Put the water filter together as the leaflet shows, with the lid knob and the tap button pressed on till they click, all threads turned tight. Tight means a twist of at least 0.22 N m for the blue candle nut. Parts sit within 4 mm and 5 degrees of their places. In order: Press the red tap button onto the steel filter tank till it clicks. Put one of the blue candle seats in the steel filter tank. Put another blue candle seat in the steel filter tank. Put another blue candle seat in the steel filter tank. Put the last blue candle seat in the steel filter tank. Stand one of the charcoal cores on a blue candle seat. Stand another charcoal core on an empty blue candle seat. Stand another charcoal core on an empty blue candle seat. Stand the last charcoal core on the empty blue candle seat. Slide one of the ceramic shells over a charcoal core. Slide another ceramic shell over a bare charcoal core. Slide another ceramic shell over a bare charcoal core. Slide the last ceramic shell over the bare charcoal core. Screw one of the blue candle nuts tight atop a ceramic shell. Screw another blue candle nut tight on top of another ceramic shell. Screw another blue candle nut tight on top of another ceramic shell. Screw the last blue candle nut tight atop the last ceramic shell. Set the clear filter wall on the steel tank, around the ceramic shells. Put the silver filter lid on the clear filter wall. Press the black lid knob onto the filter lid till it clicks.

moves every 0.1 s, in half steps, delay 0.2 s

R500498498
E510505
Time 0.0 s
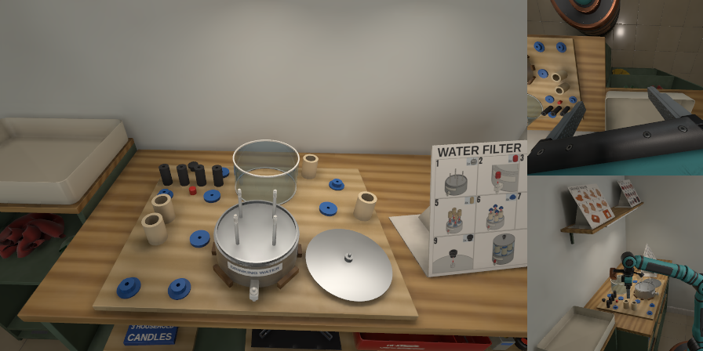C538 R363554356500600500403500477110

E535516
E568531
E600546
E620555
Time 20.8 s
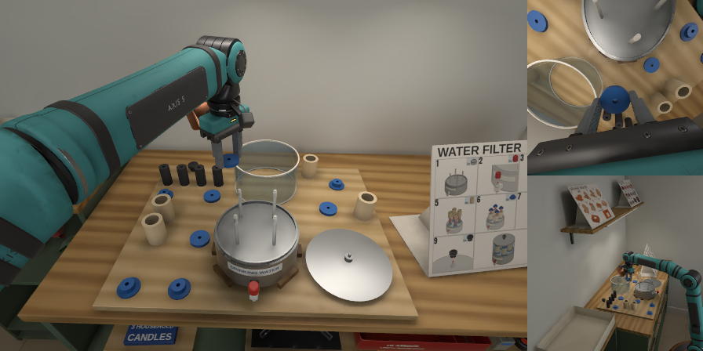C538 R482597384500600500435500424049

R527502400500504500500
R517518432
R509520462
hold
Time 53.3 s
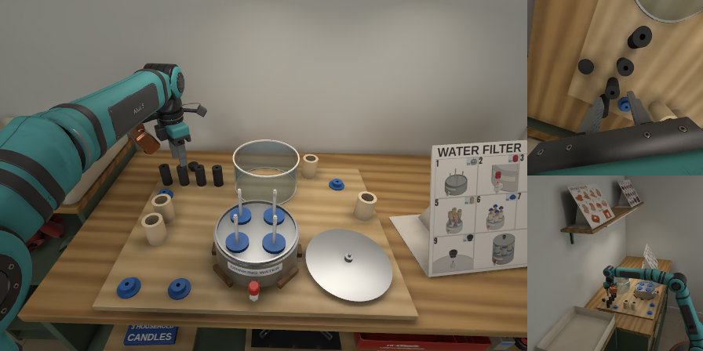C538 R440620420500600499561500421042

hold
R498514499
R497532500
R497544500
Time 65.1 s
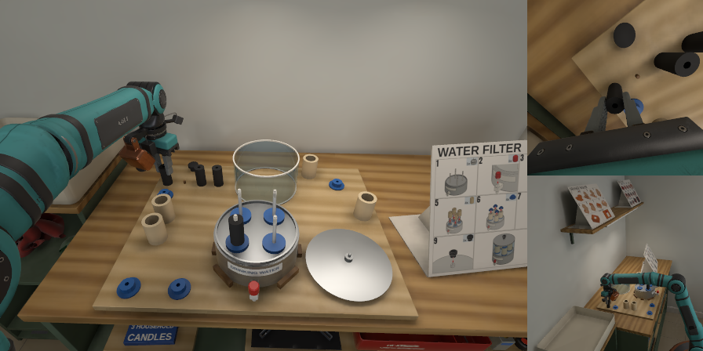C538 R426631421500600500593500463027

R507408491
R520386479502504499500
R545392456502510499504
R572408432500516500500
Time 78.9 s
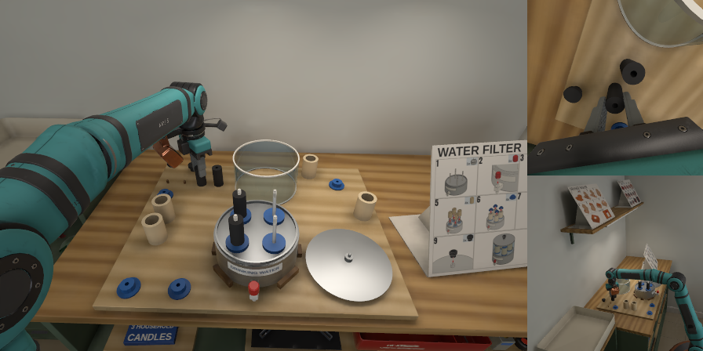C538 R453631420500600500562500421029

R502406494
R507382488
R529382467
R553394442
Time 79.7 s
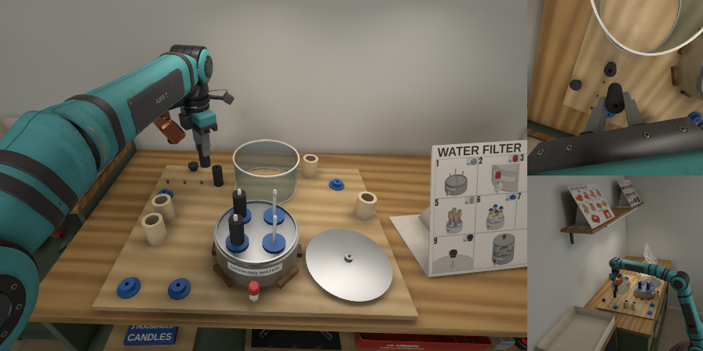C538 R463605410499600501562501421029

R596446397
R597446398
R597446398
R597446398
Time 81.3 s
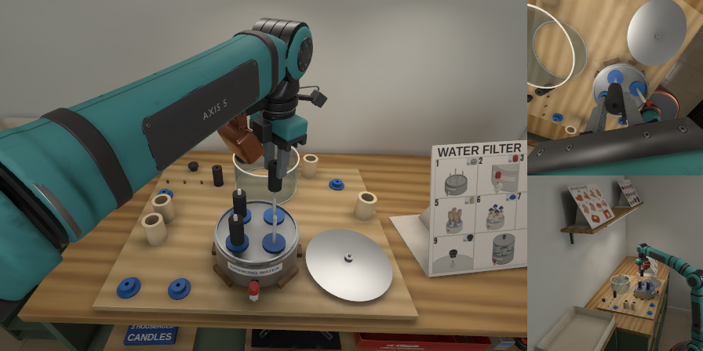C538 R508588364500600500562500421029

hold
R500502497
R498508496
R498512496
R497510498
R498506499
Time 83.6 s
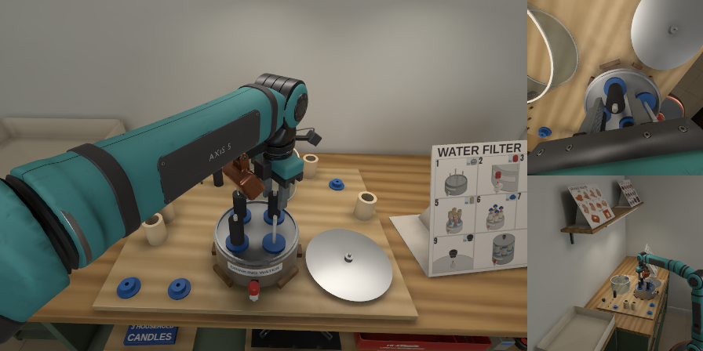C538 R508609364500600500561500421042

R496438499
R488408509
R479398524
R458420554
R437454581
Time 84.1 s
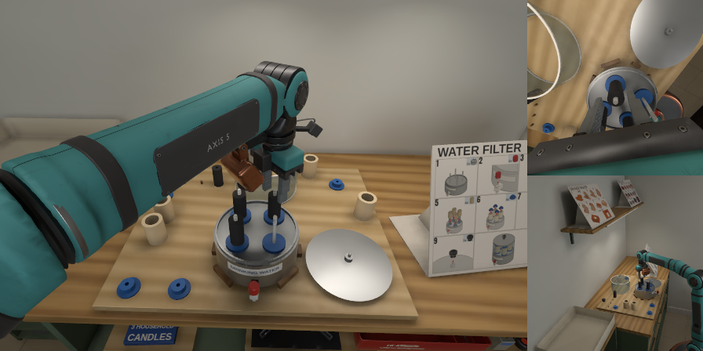C538 R507600365500600500561500421042

R423488599
R415510609
R414522608
R414528608
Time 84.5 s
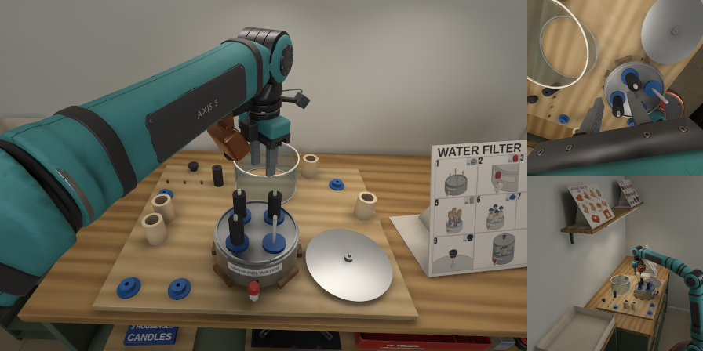C538 R500593375500600500561500421042

R414530608
R414532610
R414532610
R415532609
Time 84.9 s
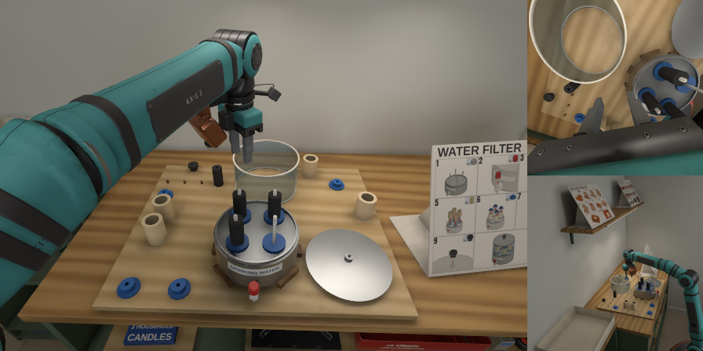C538 R485597395500600500561500421042

R416540605
R422550597
R443574570
R466592540
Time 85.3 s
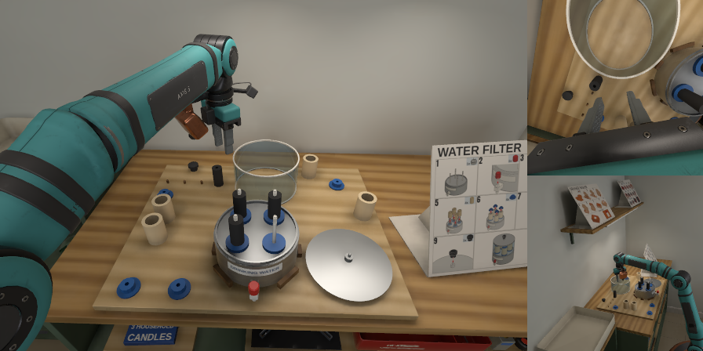C538 R472603412500600500561500421042

R483590515
R493572502
R497544498
R500522497
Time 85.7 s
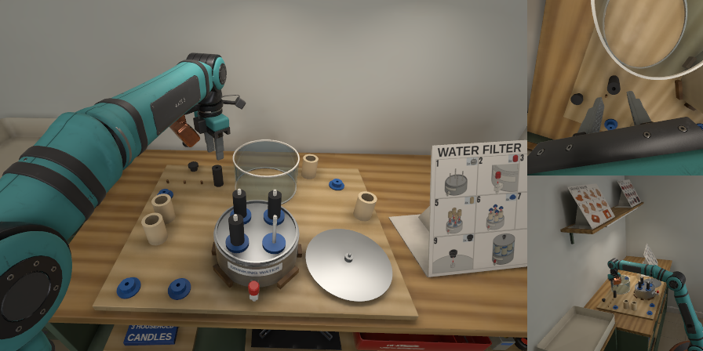C538 R467617419500600500561500421042

hold
hold
hold
hold
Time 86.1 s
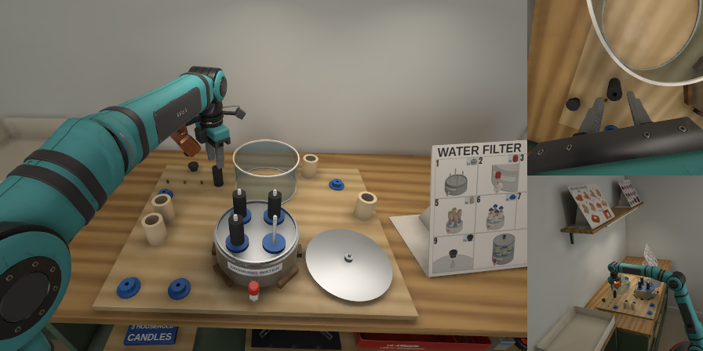C538 R467621419500600500561500421042

R498514499
R497532500
R497542500
R498542499
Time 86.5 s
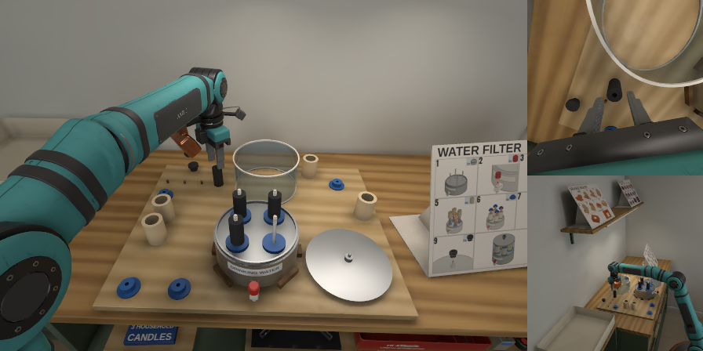C538 R467623419500600500561500421042

R498534499
R500526497
hold
hold
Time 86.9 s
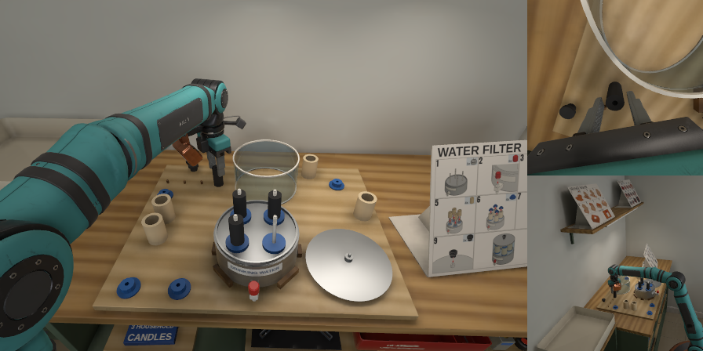C538 R466630420500600500561500421042

hold
R497498498500500500480
hold
hold
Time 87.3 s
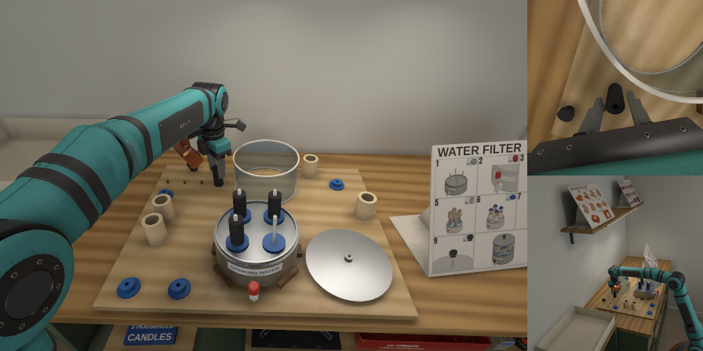C538 R467631420500600500561500421031

hold
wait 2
R500470497500500500490
R501442496
R505404487
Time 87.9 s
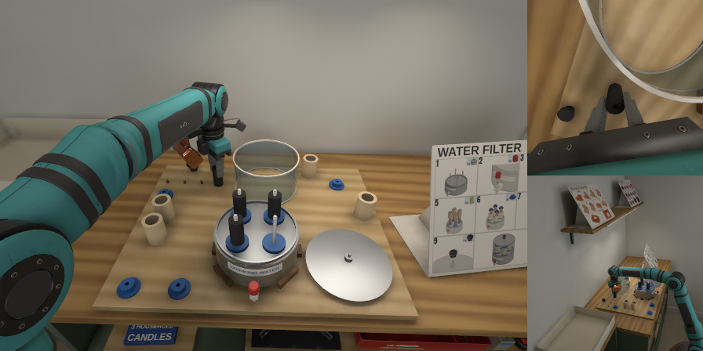C538 R466630420500600500562500421029

R512384471
R528388441
R545402413
R556416392
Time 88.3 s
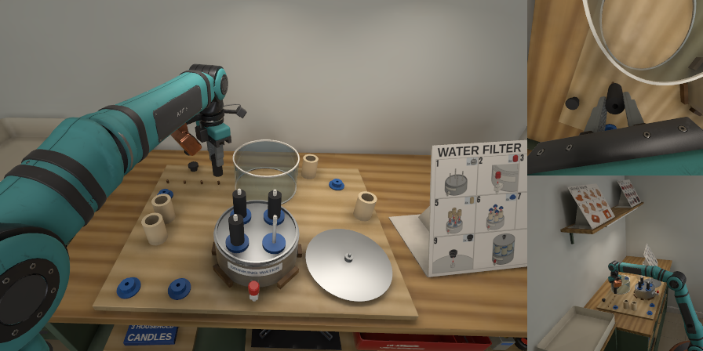C538 R468615416500600500561500421029

R562422381
R563426377
R564428375
R565428375
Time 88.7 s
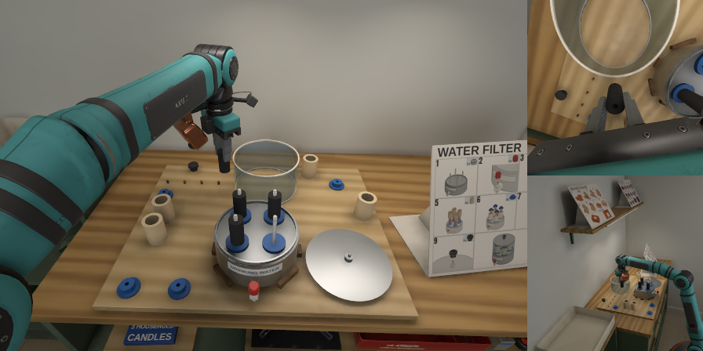C538 R478603399500600500562501421029

R564428375
R566432374
R566436374
R568452371
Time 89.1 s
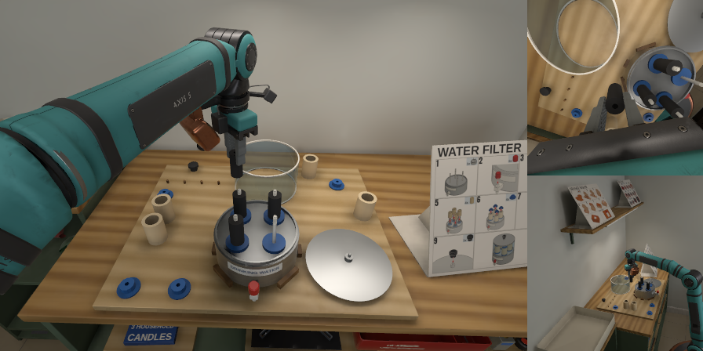C538 R488592380499600500562501421029

R569470366
R569486366
R567494372
R554504395
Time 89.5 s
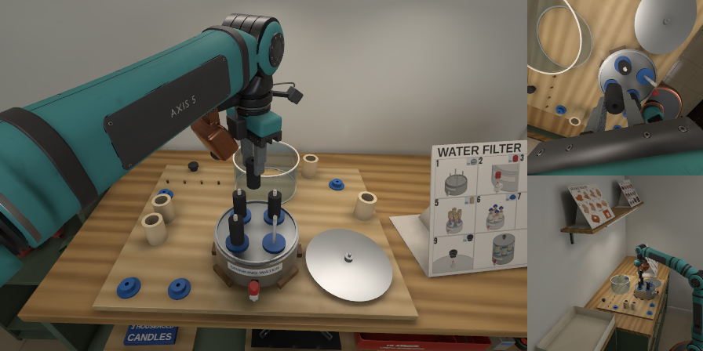C538 R499586360499600500562501421029

R539512421
R523512452
hold
hold
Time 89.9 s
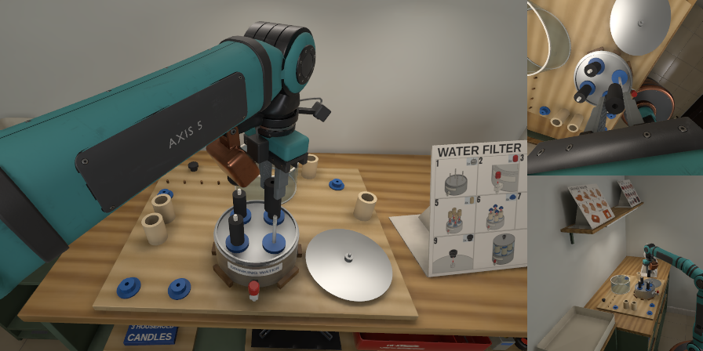C538 R507588346500600500562500421029

hold
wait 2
R500504497
R500510497
R500512497
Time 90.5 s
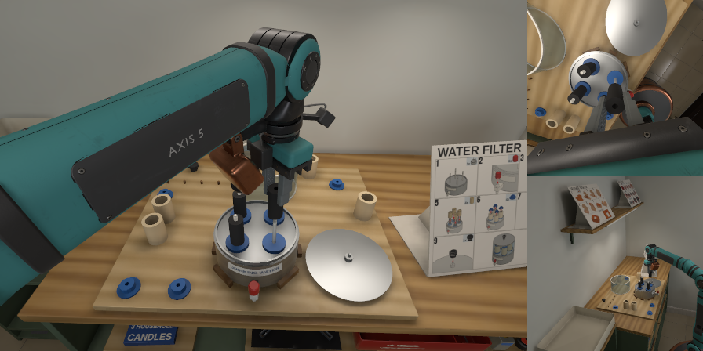C538 R507588345500600500562500421029

R497510498
R497506498
hold
hold
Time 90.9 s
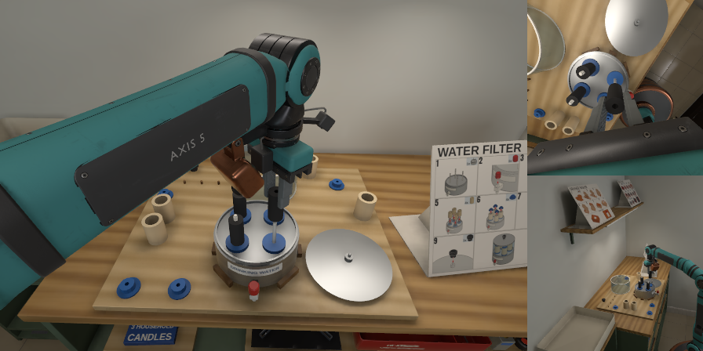C538 R507590345500600500561500421029

hold
R500516497
R500538497
R500560497
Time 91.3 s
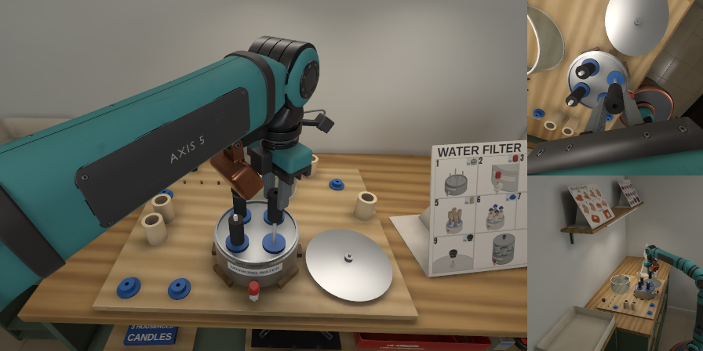C538 R507591345500600500562500421029

R497572498
R497572498
R497564498
R500548497
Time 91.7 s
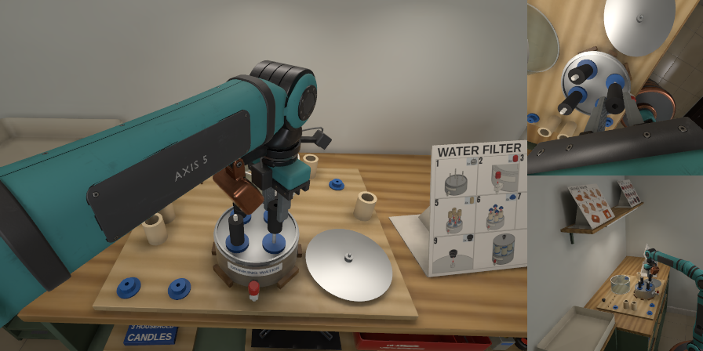C538 R507602345500600500562500421029

R500534497501500498513
hold
hold
hold
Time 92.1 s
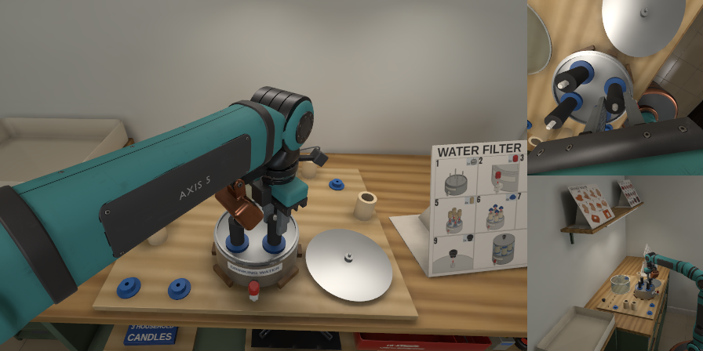C538 R507609345500600500562500421042

hold
hold
R498466499
R493434499
R471412505500498500500
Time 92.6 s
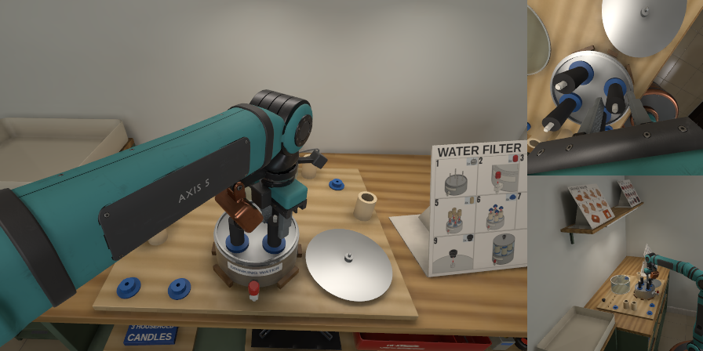C538 R507608345500600500562500421042

R442412513500498500503
R406436523500496500500
R378462532500496500505
R362484536500494500500
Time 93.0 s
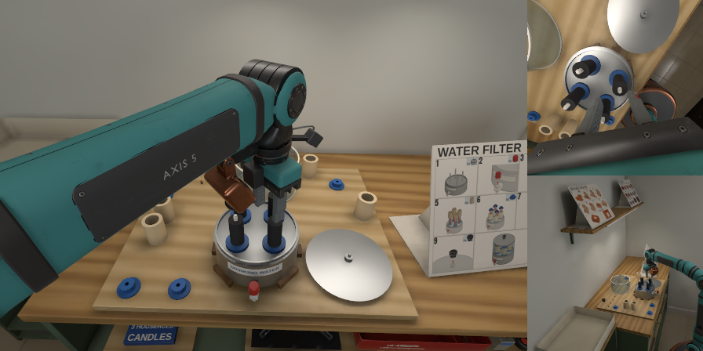C538 R502597346500600500562500422045

R355496537502494501505
R354516536
R358536536502496501504
R364556534502496501500
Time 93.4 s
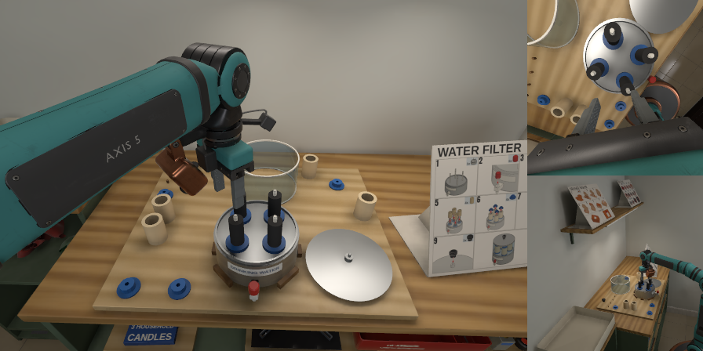C538 R479595353501600500564500424055

R367568534502494501500
R368574534
R369578532499496502500
R373576532499496501500
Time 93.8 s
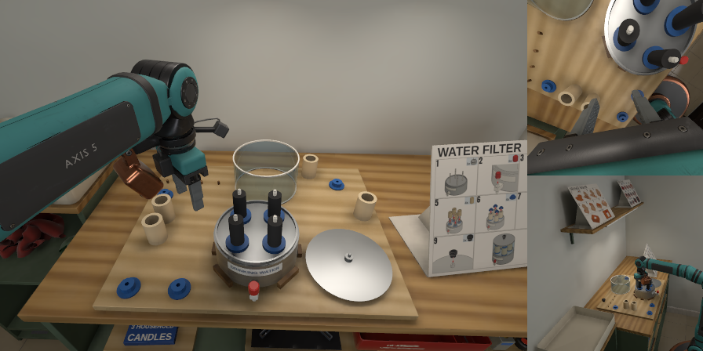C538 R458604359501600500566500425059

R380574530500496503500
R405568525501496501500
R431556516
R461538507
